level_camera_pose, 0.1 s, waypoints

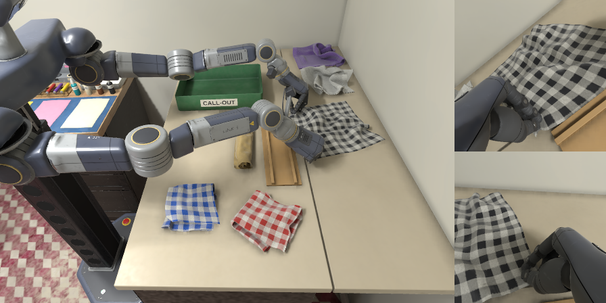R 214 619 627, 18 89 42, 89 4 -45, 0, tips 15 43 124, 19 52 126, 7 43 71, -10 40 63, -21 39 57. L 204 618 838, -2 99 -12, -98 0 19, 0, tips 15 -41 125, 23 -46 124, 6 -52 126, -10 -43 56, -22 -42 51. Base. Camera 641, -5 70 72, 100 7 0
R554655407518589542589504455000t500500500i500500500m500500500r500500500l500500500 L551655459498599488402500519000t500500500i500500500m500500500r500500500l500500500 B500500500

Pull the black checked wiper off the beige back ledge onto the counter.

R554655406519589542589503455000t500496500i497503500m500500501r500500502l500500502 L551654460t502481493i498507497m500509496
